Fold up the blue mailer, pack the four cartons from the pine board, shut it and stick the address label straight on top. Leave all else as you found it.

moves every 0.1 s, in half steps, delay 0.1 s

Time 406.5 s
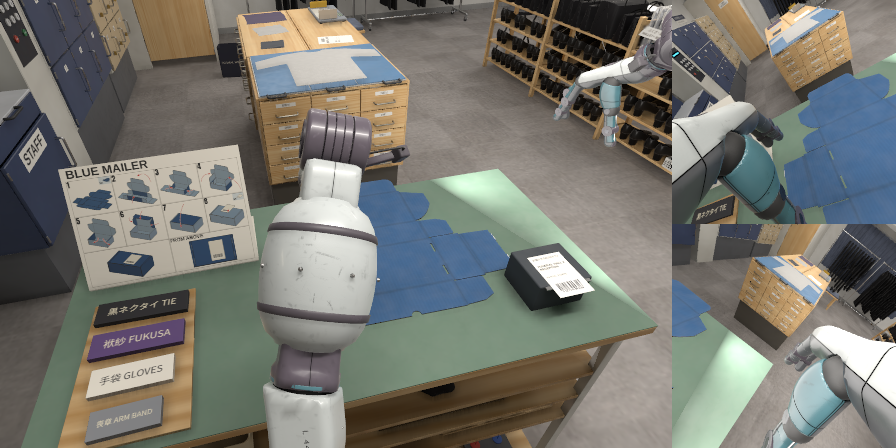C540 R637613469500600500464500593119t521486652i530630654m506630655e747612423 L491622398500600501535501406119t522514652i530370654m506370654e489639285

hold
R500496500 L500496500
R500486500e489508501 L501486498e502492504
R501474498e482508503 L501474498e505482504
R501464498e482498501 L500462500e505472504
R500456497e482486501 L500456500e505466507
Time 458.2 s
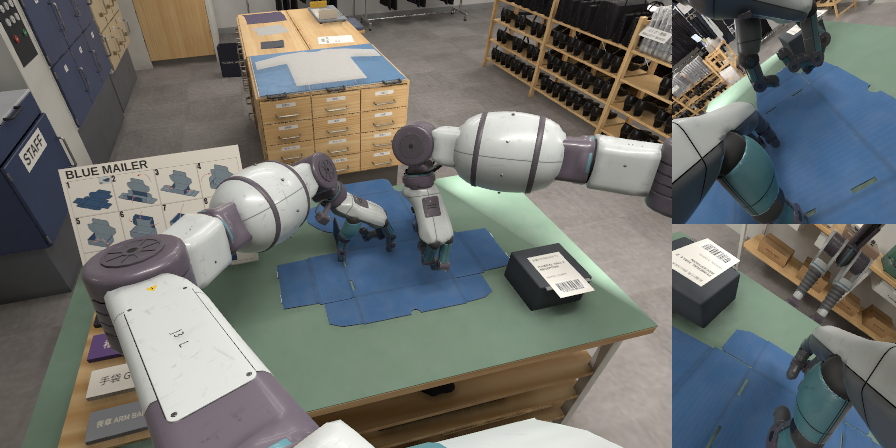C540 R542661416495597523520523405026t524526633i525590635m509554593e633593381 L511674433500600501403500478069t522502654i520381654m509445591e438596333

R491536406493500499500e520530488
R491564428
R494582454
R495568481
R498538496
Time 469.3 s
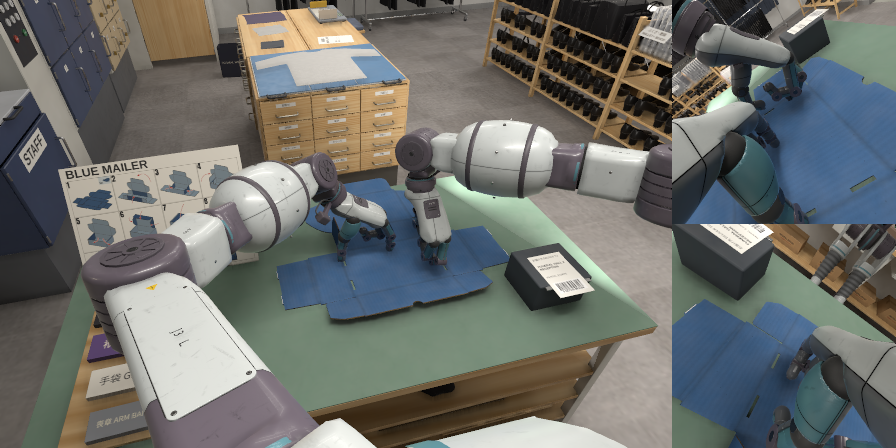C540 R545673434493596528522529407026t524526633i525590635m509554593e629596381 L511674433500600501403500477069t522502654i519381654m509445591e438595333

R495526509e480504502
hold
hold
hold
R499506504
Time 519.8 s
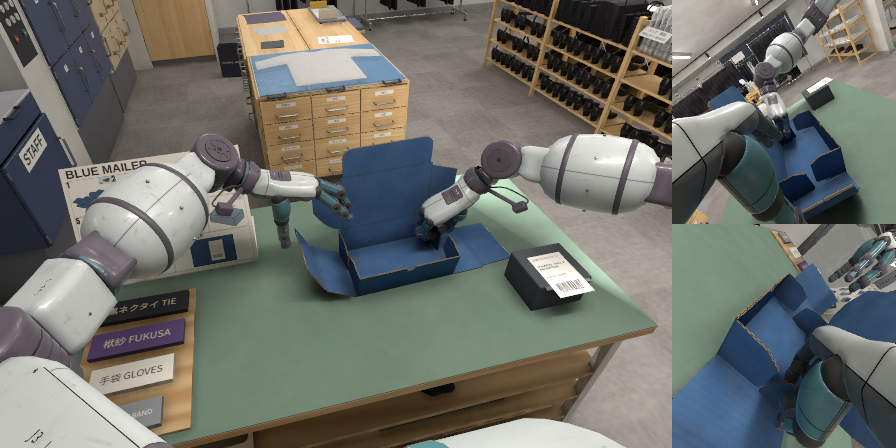C540 R552671443491595530404500473000t523546632i528564635m509556578e666599368 L483641417530595508408531475119t522513652i529369653m506370655e412595304

Lt500501500
hold
hold
L478506490503498503500t500497501i500502501m500503500
L453508475506496502500
L441508468509496502500m500502500
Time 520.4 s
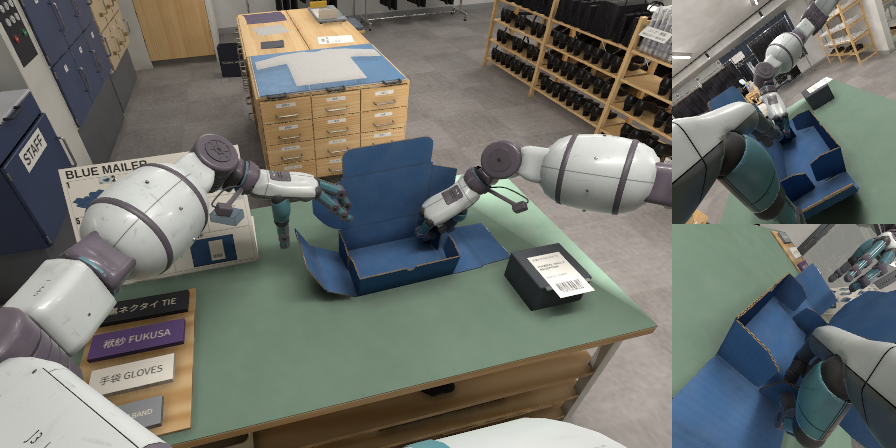C540 R552671443491595530404500473000t523546632i528564635m509556578e666599368 L482641416529595509408531475119t521514652i530370654m506370654e411594302

L440510469507498501500i500502500m500501500e470492445
L426514474503498505500
L412524475499500507500t500493502i500505502m500503501
L410540478497500507500t500497500i500502500m500502500
L421560483t500495500i500505500m500505500e492506478
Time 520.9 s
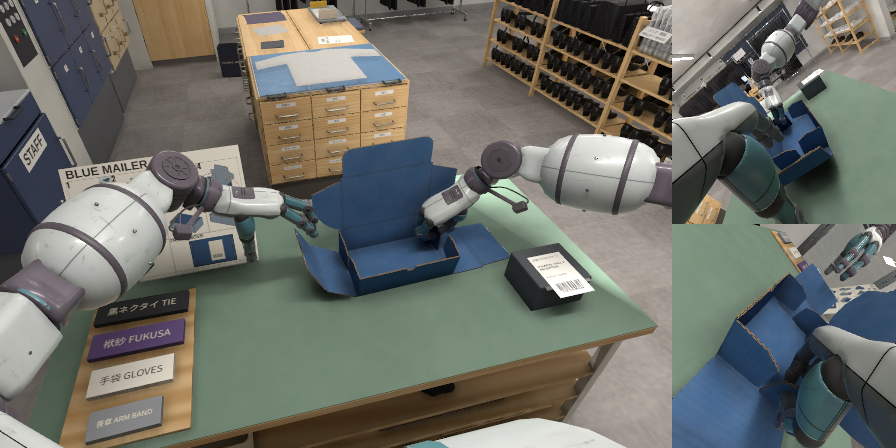C540 R552671443491595530404500473000t523546632i528564635m509556578e666599368 L463643407526596515408529475116t522510653i530374654m506373655e403593288

L452574492498500499500e500518490
L489578501499500494500t500496500i500504500m500505500e510532498
L524562512502500491500t500495500i500504500m500505500e515536507
L547536518503500490500t500495500i500505500m500505500e516530513
L562504522503500490500t500495500i500504500m500505500e513518516
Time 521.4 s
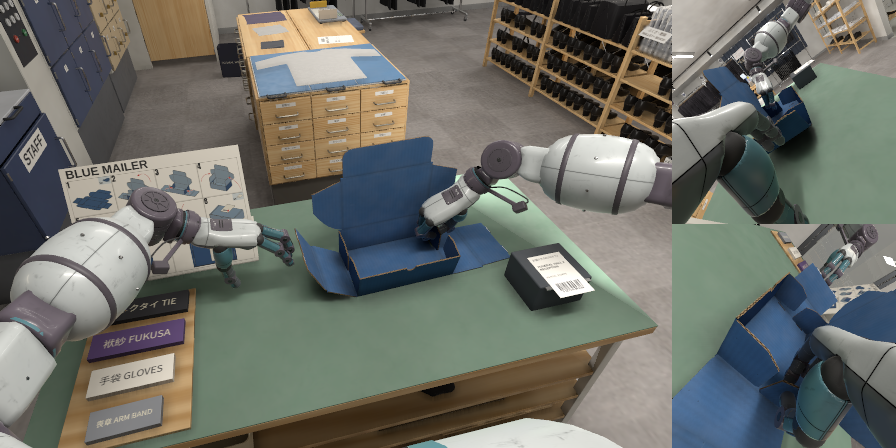C540 R552671443491595530404500473000t523546632i528564635m509556578e666599368 L454659405528595514408531474102t522503653i529381655m506380655e404599286

L568480524503500490500t500496500m500501500e510508516
L568468524502500491500t500487501i500508501m500504500
L569470523502500494500t500482501i500512501m500506500
L566476523501500496500t501475499i500517500m500510499
L565484522501500496500t501479498i500515499m500509499e512502523
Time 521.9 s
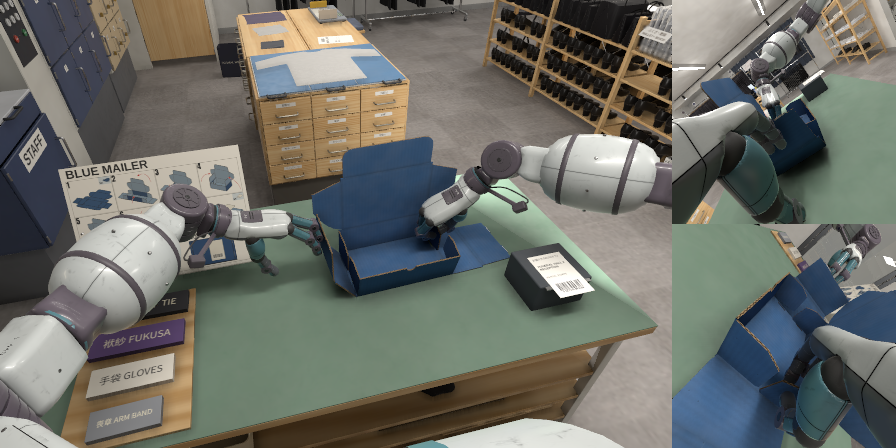C540 R552671443491595530404500473000t523546632i528564635m509556578e666599368 L472655410535592516411539476079t522489654i529392655m506387655e407602291

L566496523t501484497i500513498m500511499e514504527
L565506522t499513500i500495500m500504501e517508527
L559518519e518514525
R499528502 L552520519t499511501i500496500m500504501e518512522
R498516506 L546526516499500502500t499504500i500498500m500501500e517508524
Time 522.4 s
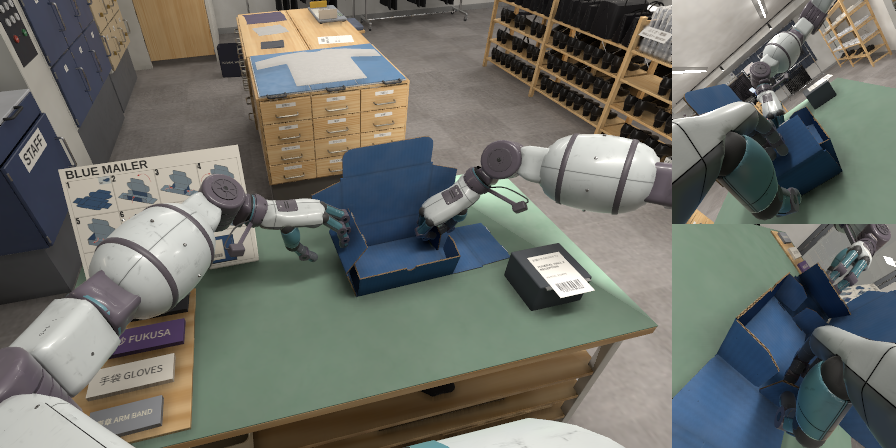C540 R552671443491595530404500473000t523546632i528564635m509556578e666599368 L489653414537591517412540476061t522481653i529401655m506399654e411603298

R497504510 L543528517498500509500t500498500i501501500m500501500
R497502510 L535530518496500515500i501500500m500501500
L530530517496500517500t500497500i500502500m500502500
L523530513494500523500t500499500i500501500m500500501
L518530512492500529500t500494500i500504500m500501500
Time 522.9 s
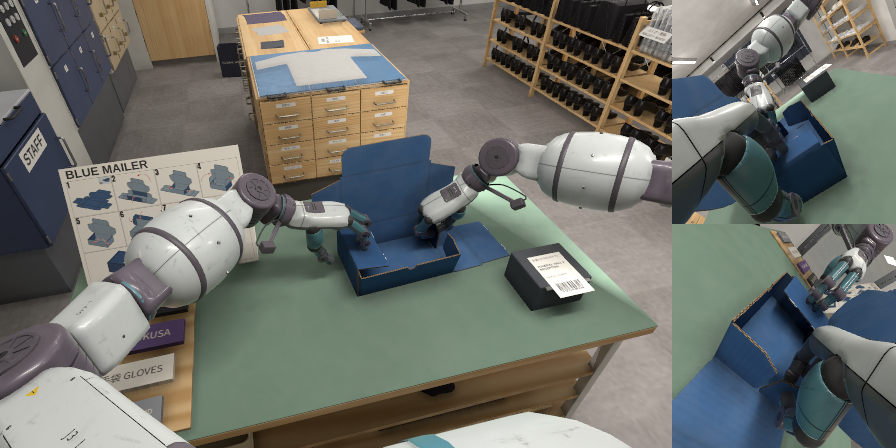C540 R551670444492595529404500473000t523546632i528565636m509556579e665599369 L499659418530594515409533475060t522482653i530402654m506402654e416603305

L516526513491500534500i500503500
L512528510491500534500t500495500i500504500m500503500
L505536509491498534500m500503500e522462546
L498542509489498532500
L489548507491500527500
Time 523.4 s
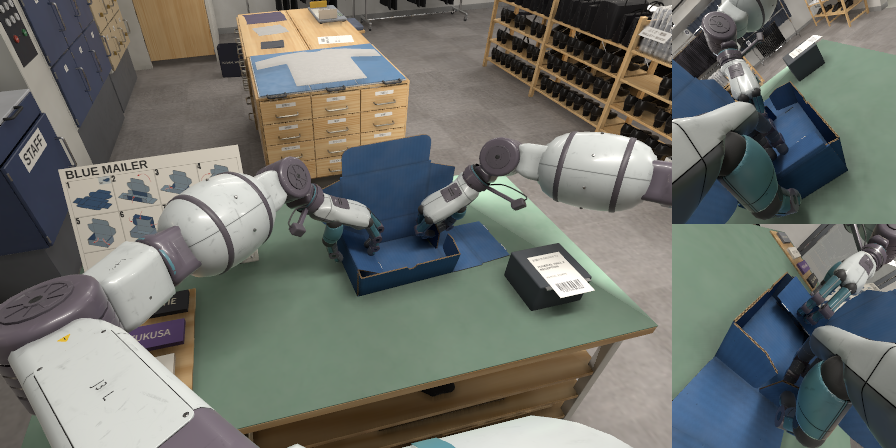C540 R551670444492595529404500473000t523547632i528565636m509556579e665599369 L503663421505600508404507474055t522476653i530402654m506401654e421594317

L482554506494500521500
L477562507495498516500
L472568506
L469570503495496509500m499503502
L464572499495496506500
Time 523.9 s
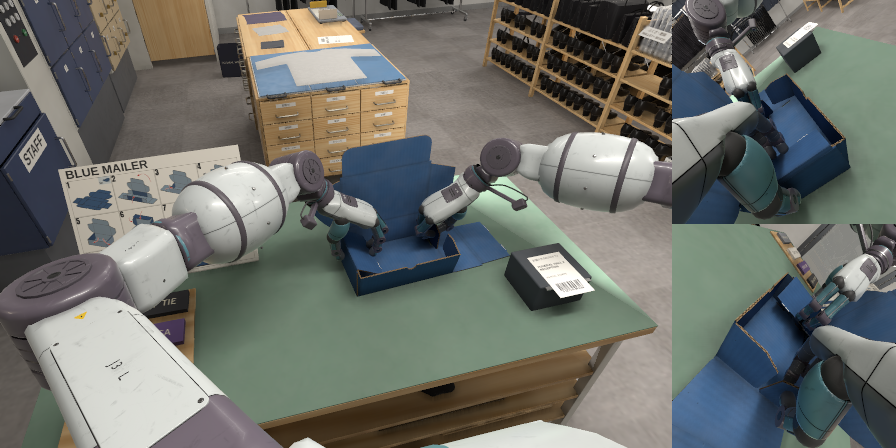C540 R551670444491595529404500473000t523547632i528565636m509556579e664599369 L504664423498600507403500475055t522476653i531402654m507401651e424592321

L463574498496496502500
L463576498497496500500
L464574499496496502500
L466570501495496506500
L468568502495496509500
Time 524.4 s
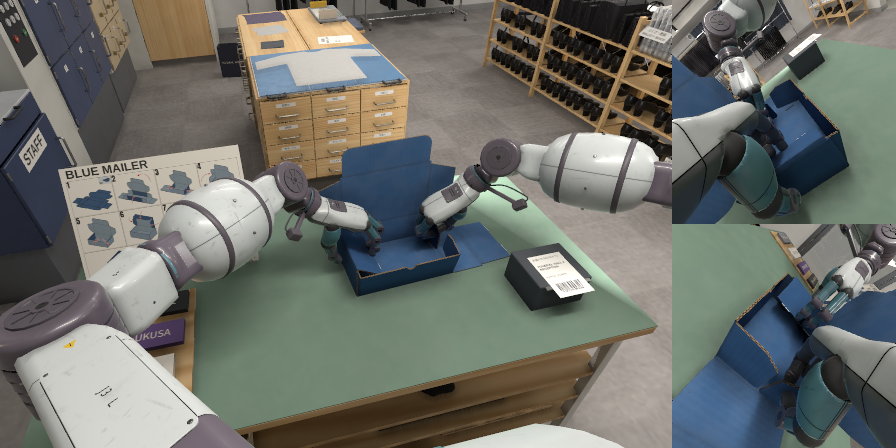C540 R551670443491595529404500472000t523547633i528565636m509556579e664599369 L502665422511599511404513475061t522476653i531395654m507395652e421598315

L469566500494496511500
hold
L475562503491496514500
L476560501495496503500e503510497
L473556501499496492500e498524483
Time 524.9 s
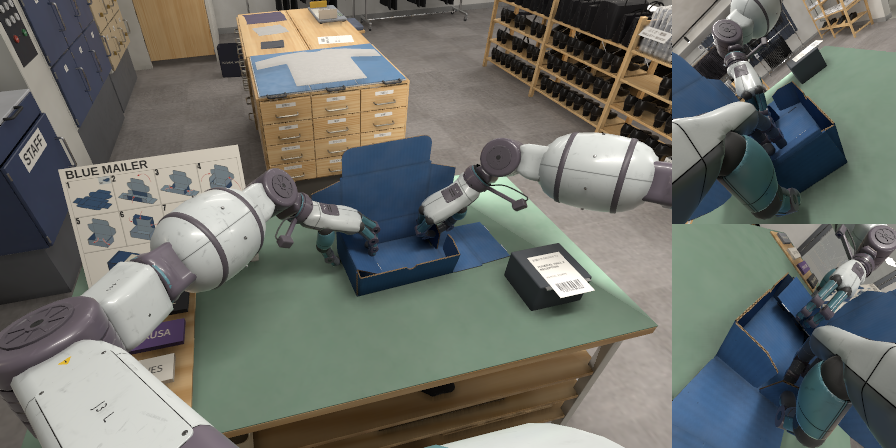C540 R551670443491595529404500472000t523547632i528565636m509556579e665599369 L500666422517598512405520476066t522476653i531391654m506390653e420602313

L473552501498496496500
L482546501495498509500
L487544503491498524500
L492544501488496534500
Rt504515492i504483488 L493550502487496541500
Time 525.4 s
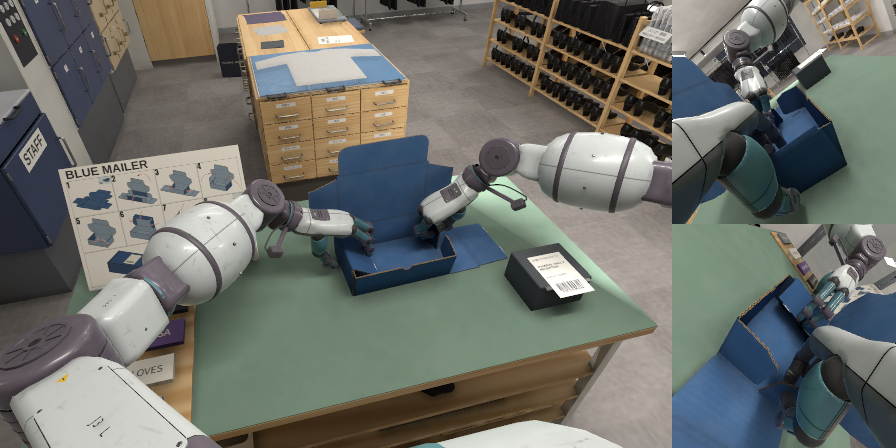C540 R551670443491595529404500472000t523547632i528565636m509556579e665599369 L499667422525596514407528476065t522476653i531392654m506391654e420605310

L490556502487498541500
L486560501486498533500
hold
hold
hold
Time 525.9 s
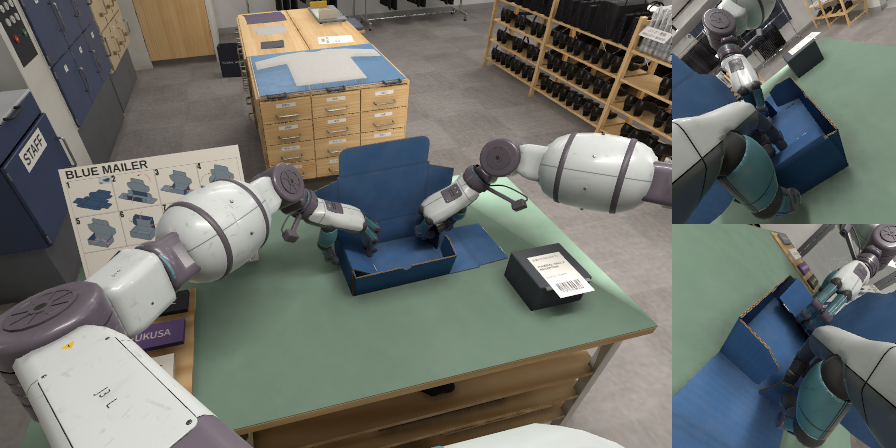C540 R551670443491595529404500472000t522547632i528565636m509556579e664599369 L500666422509599511404512475061t522476653i531395654m506394653e421598315

hold
hold
hold
hold
hold
hold
hold
hold
hold
hold
hold
hold
hold
hold
hold
hold
hold
hold
hold
hold
hold
hold
hold
hold
hold
hold
hold
hold
hold
hold
hold
hold
hold
hold
hold
hold
hold
hold
hold
hold
hold
hold
hold
hold
hold
hold
Rt504514493i504483487
hold
hold
hold
hold
hold
hold
hold
hold
hold
hold
hold
hold
hold
hold
hold
hold
hold
hold
hold
hold
hold
hold
hold
hold
hold
hold
hold
hold
hold
hold
hold
hold
hold
hold
hold
hold
hold
hold
hold
hold
hold
hold
hold
Rt504514494i504482486
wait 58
Rt503508497i502489493
Rt500501500i500499500
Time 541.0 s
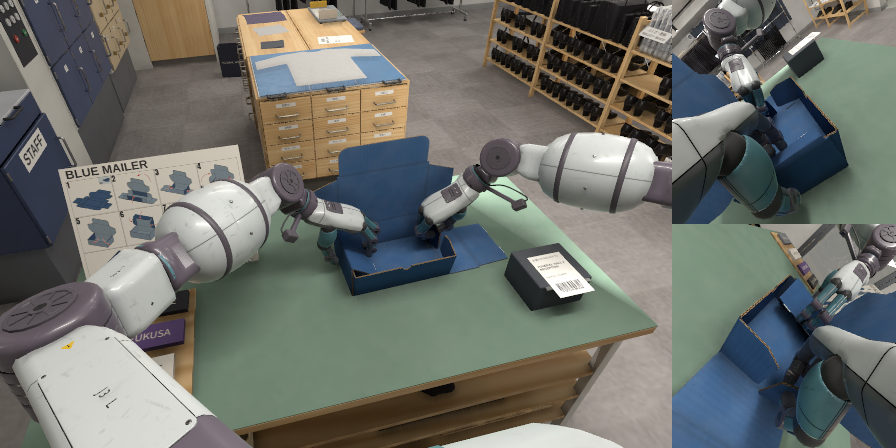C540 R551670443491595529404500472000t523547633i528565636m509556579e664599369 L500666422509599511404512475061t522476653i531395654m506394653e421598315

Rt500499500i500501500
hold
Rt500499500i500501500
Rt501499500i500501500
Rt501495500i500505500
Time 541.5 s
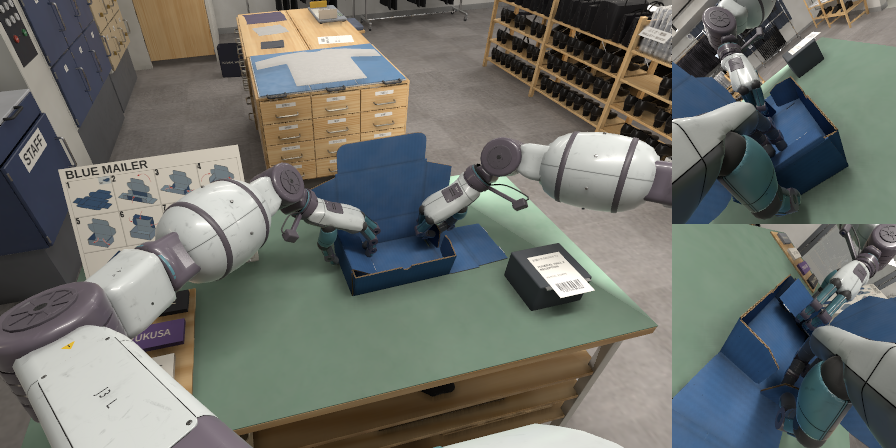C540 R552670443492595530404500472000t522545633i528567637m509556579e665599369 L500666422509599511404512475061t522476653i530396654m506394653e421598315

Rt502491500i499511499m500498505
Rt501489501i498511499m500499506
Rt501492501m500499513
Rt500498500m500500511
Rt500502499m500500510
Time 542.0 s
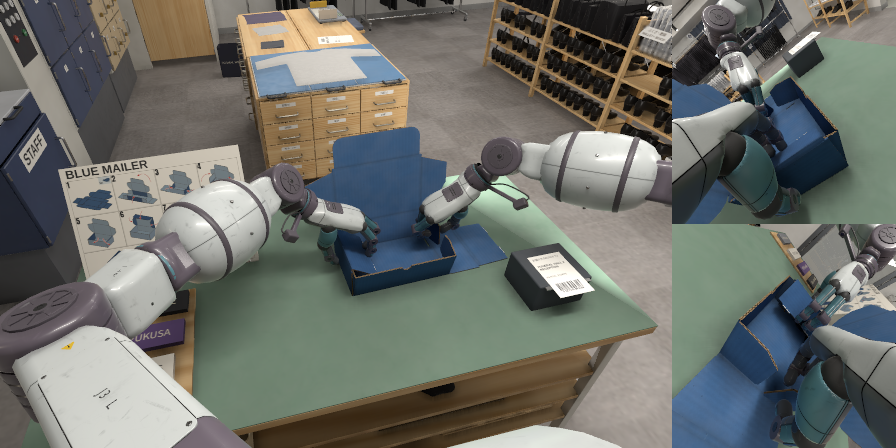C540 R552669443492595530404500473012t524533634i526578636m509554584e665598369 L500666422509599511404512475061t522476653i530396654m506394653e421598316

R497500507t500498499i499504499m499501511
R497460503i499505500m499502512e512470504
R496438502497508500500t501498500i500503500m499503512e520458504
R497448500493522502500t500496500i499504500m500501502
R497480497490534502500t500493501i499507500m500499498
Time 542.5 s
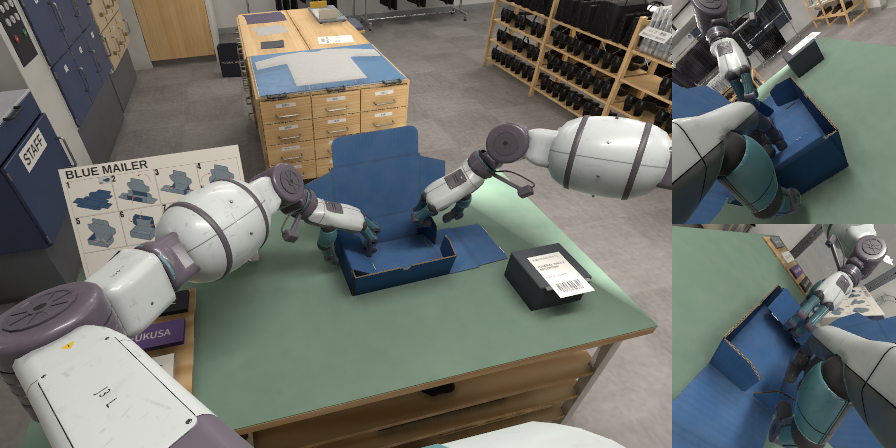C540 R552659442493595530403500477017t524532633i526583636m508555600e668593369 L500666422509599511404512475061t522476653i531396654m506394653e421598315

R496490502492538504500t500490503i499510501m500497496
R497490503492538504500t498490508i498509505m500499497
R497492500492538504500t497490513i498507510m500500496
R497492500492538504500t498491514i497511516
R496492502492538504500t500491511i499508513e515484494
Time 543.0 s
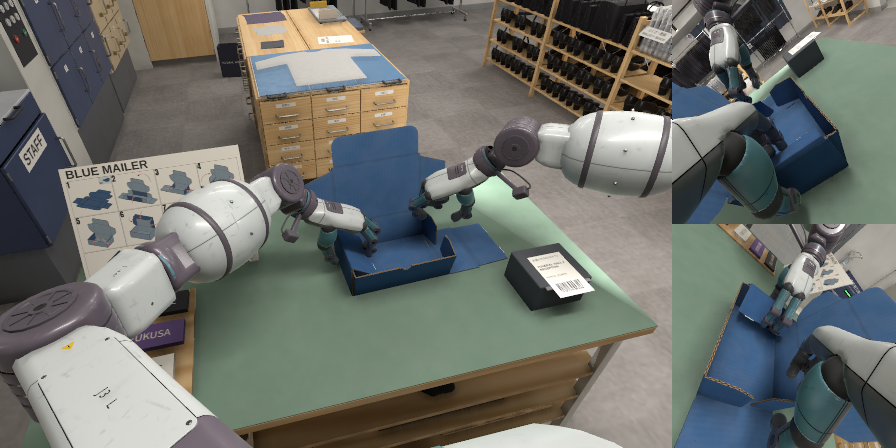C540 R552654439499597524401496511037t522518644i523596644m508554594e673589367 L500666422509599511404512475061t522476653i530396654m506394653e421598315

R496492502492538504500t502489507i499511508e511486496
R496492502492538504500t501489503i500511502e511492496
R497494500492540504500t501488501i500512501e509500495
R497492500492540504500t500488500i500511500
R497492500492538504500t499488500i500507501
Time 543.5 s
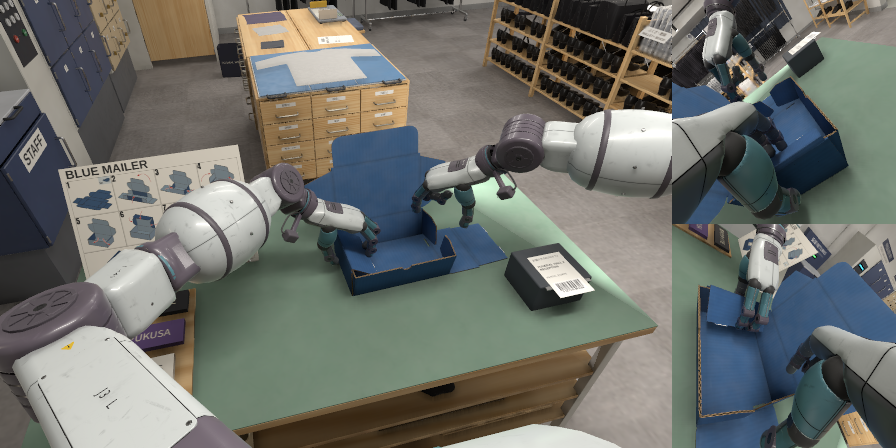C540 R553650437502598517411494546064t523501654i521616655m508554593e676586366 L500666422509599511404512475061t522476653i530396654m506394653e421598315

R498498499492538504500t498489499i500509499
R498498496492538504500t499492498i500509498
R498498496492538504500
R498502493492538504500
R496502492493540502500e492504504
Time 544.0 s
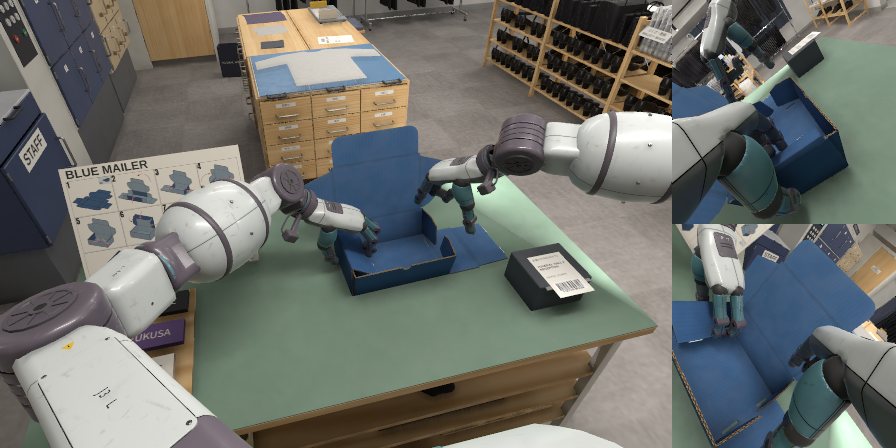C540 R554647434502600510433494574084t521487652i521629653m508554593e676588365 L500666422509599511404512475061t522476653i530396654m506394653e421598315

R498504493492540501500
R498506493492538501500
R496510492492538504500
R496508492492538504500
R497508495493530502500
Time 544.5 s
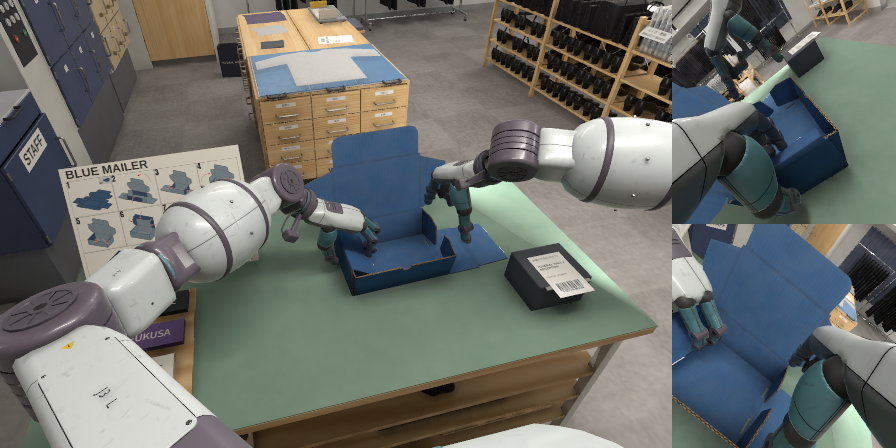C540 R554646429499600502464498593085t521487652i521629653m508554593e674591366 L500666422509599511404512475061t522476653i530396654m506394653e421598315

R496508502496516499500
R495508506
hold
hold
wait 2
R495512509
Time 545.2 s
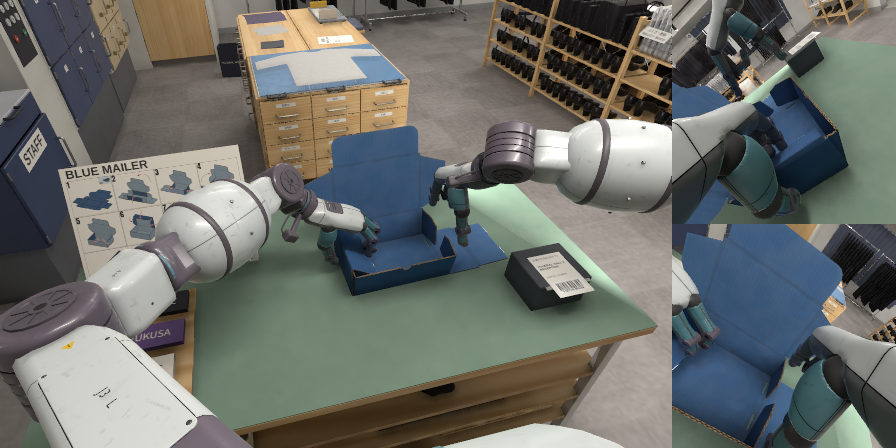C540 R554646428499600500474500596085t522487652i521629653m508554593e672592367 L500666422509599511404512475061t522476653i530396654m506394653e421598315

hold
hold
R495508509
hold
hold
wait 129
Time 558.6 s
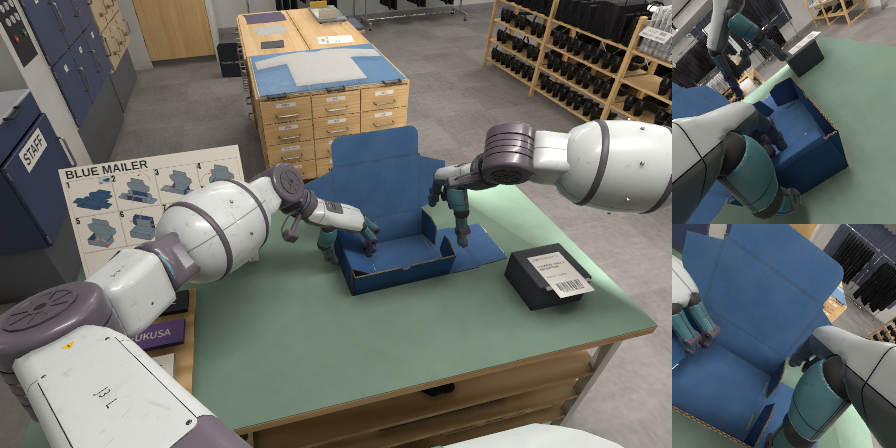C540 R554646428499600500474500596085t522487652i521629653m508554593e672593367 L500666422509599511404512475061t522476653i530396654m506395653e421598315

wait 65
R495524506504504501500e501504498
R495542506509508502500
R496550505512508502500
R495546506512508502500
R495538506
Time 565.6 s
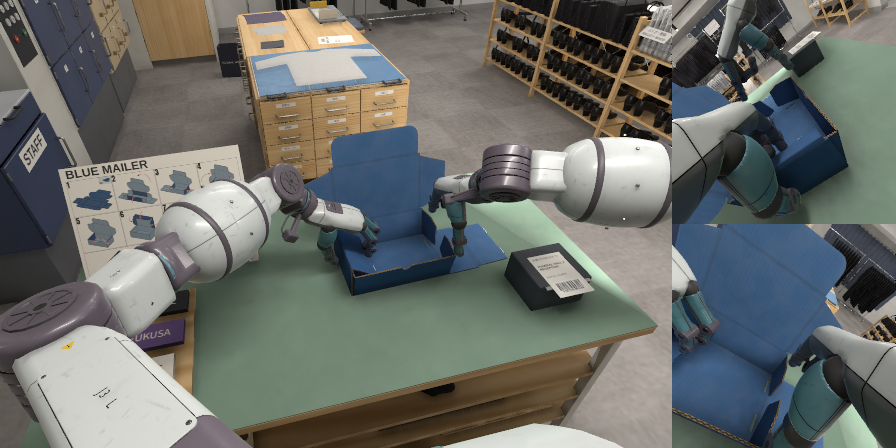C540 R554653428498600507478493597085t522487652i521629653m508554593e672596366 L500666422509599511404512475061t522476653i530396654m506395653e421598315

R495530506
R497522507
R497522507 L483560499t499506500i500506501m500508502
L492542501493498512500i499507501m500509502
L499522504495500503500t499500500i499503501m500501502
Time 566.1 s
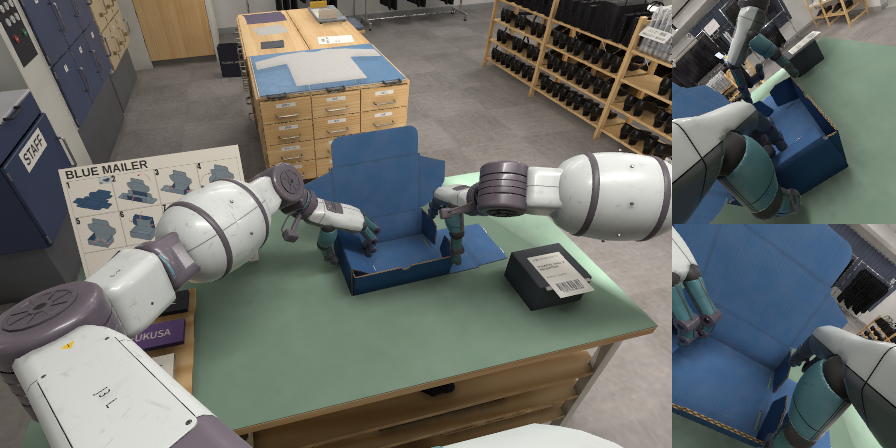C540 R554658428498600509480490597086t521486651i521630653m508554593e672599365 L500666422509599511404511475063t521479653i530396654m506395653e421598316

R497512507i501500500 L502508504497500495500t500492499i500505500m500501500e500500500
Rt500503501i501498501 L499496504499500489500t501491499i500504500
R499516504t500505502 L497492503501498493500
R500518500500500500500t501508503i501497501 L500496500t500497500
R501520498 L503500500500500500500t500509501i500504501m500506501
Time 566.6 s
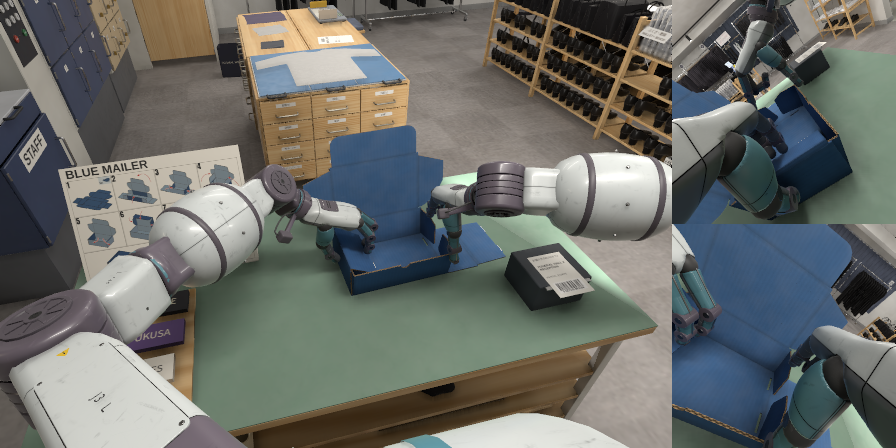C540 R553658429498599511480489597085t521487652i521629653m508554593e672600365 L500664423517598511405519475056t522474653i530400654m506396654e420600314

R503520500t500512503i500492503m500500499 L502504501t500510501
R502520501t500519503i501483505m500500496 Lt500510500i500504500m500505500
R500520500t500526503i501474506 Lt500503500
R500522500496500499500t500527501i502474504m500500496 Lt500499500
Rt501523499i502478502m501500496 Lt500497500
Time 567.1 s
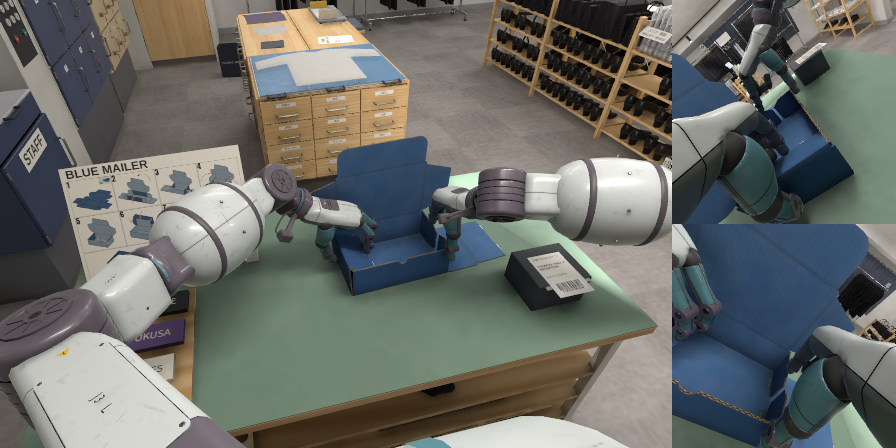C540 R553659429497599512480487597057t521506656i521613657m508554589e672601364 L501664423517598511405520475061t521484653i530404655m506403654e420599314

R503520503497500500500t502521499i502482501m501500496
Rt501515497i501490499m500500496 Li500499500
Rt502536491i503470489m500500496
Rt501533493i502474491m500500496
R500504500t500520496i501486493m500500496 Lt500498500
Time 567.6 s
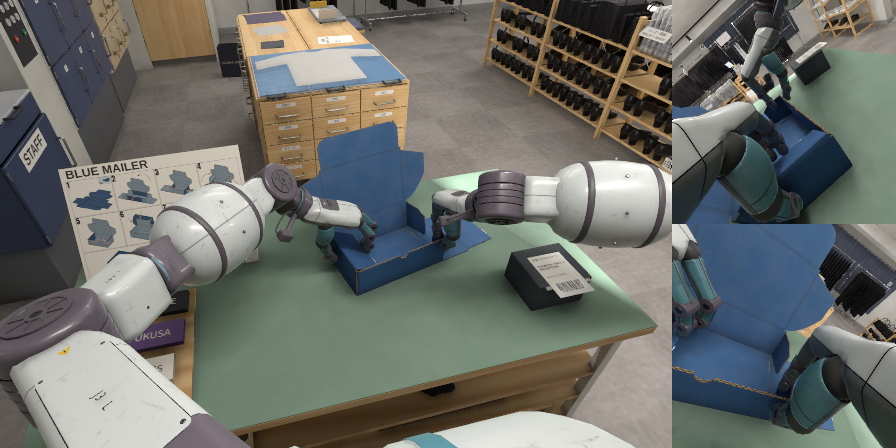C540 R553661429497599512480488597000t522545652i525569655m509554583e672601364 L501664423517598511405519475060t522482653i530403655m506403654e420599314

R499504502501500498500t500503500i500502500e497494503
Rt501499501i500502500m500501498
Rt501497501i500503501m500501500
Ri499503501m500501502
Rt500498501m500500504
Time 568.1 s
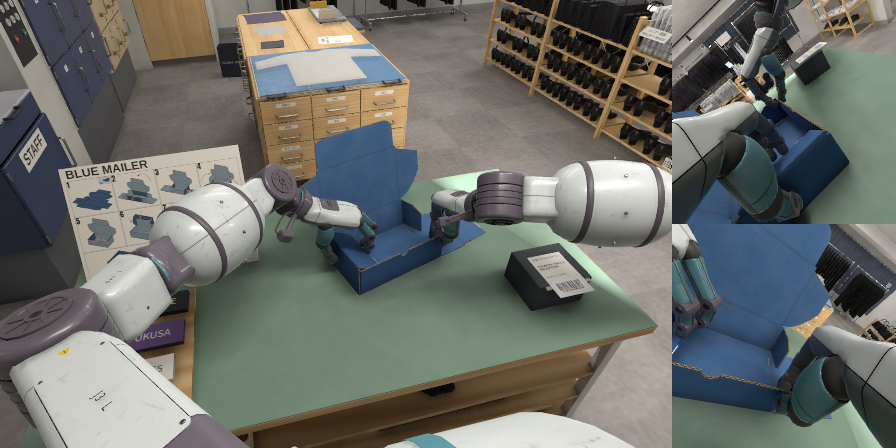C540 R553661430497599512480487597000t522549652i525572654m509555580e672601364 L501664423517598511405520475059t522482653i530402655m506403654e420599314

Rt499492501i499503501m500499512
Rt499487501i499505500 Lt499498499i501502499
R501502498t500486500i499508500
R502500494t500488500i499510500m500500503 Li501502500
R503498493t500489500i498511500
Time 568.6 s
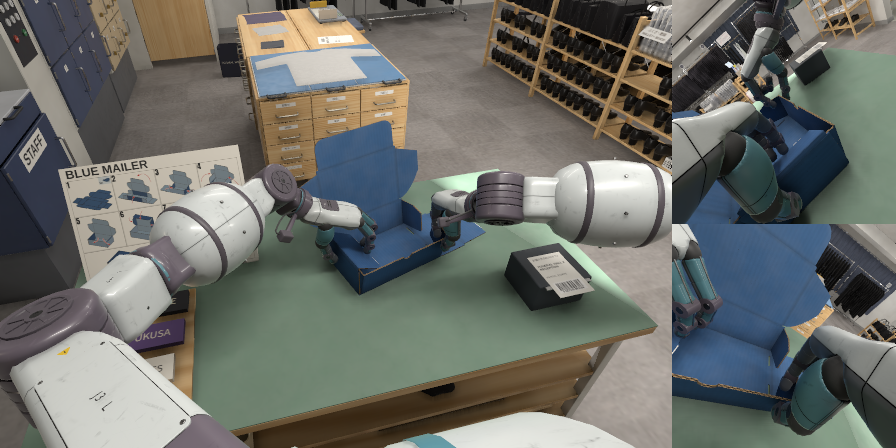C540 R553661429497599512480487597012t521535653i523580654m509554592e672601364 L501664423517598511405519475059t521481653i530403654m506403654e420599314

R504498495t500490500i498511500
Rt500489500i499511500 Lt499499500
Rt500489500i499511500
Rt500488500i500511500 Lt499499501
Rt500488500i500511500
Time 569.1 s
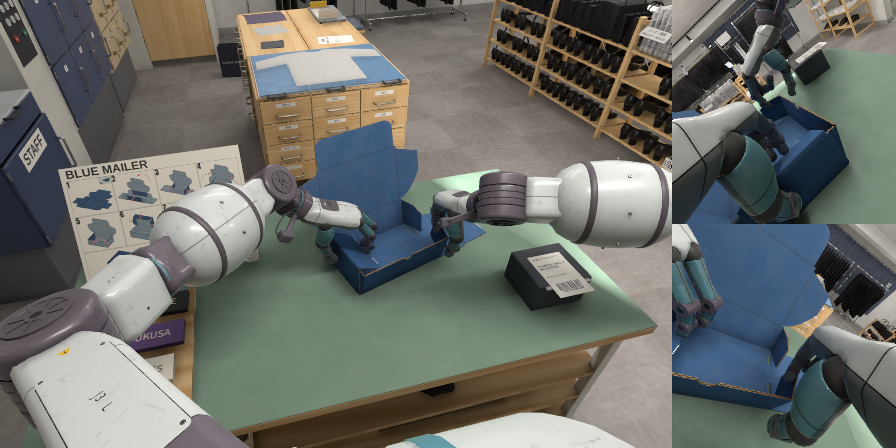C540 R554661428497599512480487597036t521519653i521597655m509554593e673600363 L501664423517598511405520475059t521481653i530403655m506403654e420599314

Rt500488500i500511500 Li500501500
Rt500489500i500511500 Li499501500
Rt500490500i500511500
Rt500493500i500507500 Lt500498500
hold
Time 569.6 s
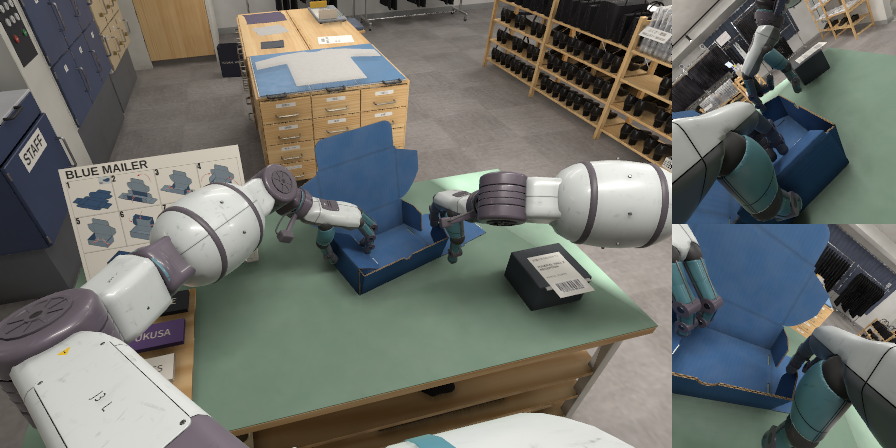C540 R554661428497599512480487597062t521502653i521615655m509554593e673600364 L501664423517598511405519475059t521481654i530403655m506403654e420599314

hold
Lt500499499i500502500
hold
hold
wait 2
R496478499t500499500i500501500 L498500499501500498500t501502500i501498500m500497500
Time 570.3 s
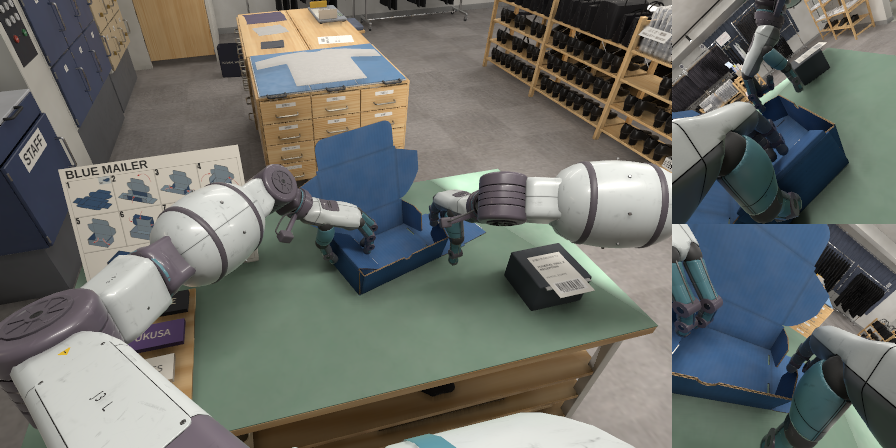C540 R554661428497599512480487597066t521499653i521616655m509554593e673600364 L501664423517598511405520475058t521481653i529403655m506403654e420599314

R495456506 L496500499502500494500i501497500
R510454539497492500500i500501500 L494498498502500491500t501503500
R528474574494482498500e515462504 L494500498503500490500t500502500i500498500
R536492599491478498500e509464508 L496496499503500490500t500503500i500497500m500498500
R532512600491478498500e497478510 L497492500502500488500i500497500
